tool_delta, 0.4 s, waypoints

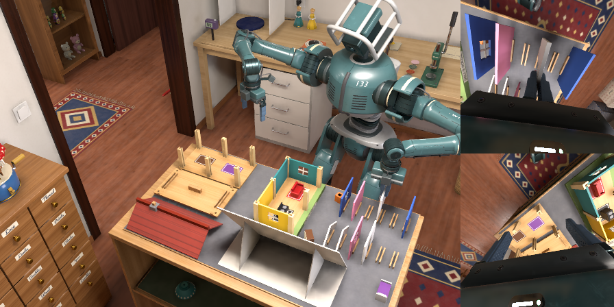R 22 1122 1573, 0 100 0, 59 0 -81, 110. L 488 1271 1226, 0 100 0, 89 0 -45, 5. Base. Camera 1419, -4 65 76, 100 6 0

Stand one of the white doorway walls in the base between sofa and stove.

R500500500 L490455443500500470495
